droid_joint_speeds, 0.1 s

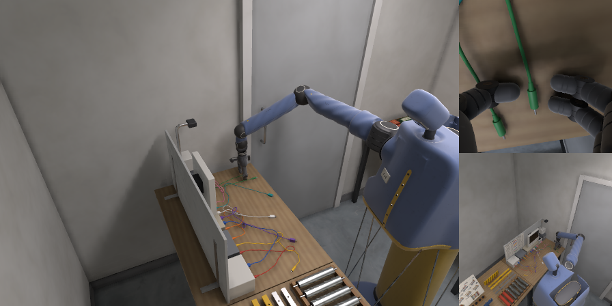R joints 100 71 -129 81 -65 6 -169, 650 -775 4, -5 -3 -100, -1 -100 3, 35, tips 0 -31 159, 15 27 160, -15 27 160. Torso joints 742. Base. Camera 1003 972 1389, -12 -82 -56, -99 17 -3

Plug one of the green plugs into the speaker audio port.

[0.00, 0.01, 0.00, 0.03, 0.00, -0.02, 0.02, 0.77, 0.000, 0.016, -0.009, 0.000, 0.000, 0.000, 0.000, 0.000, 0.000, 0.000, 0.000, 0.000, 0.00]
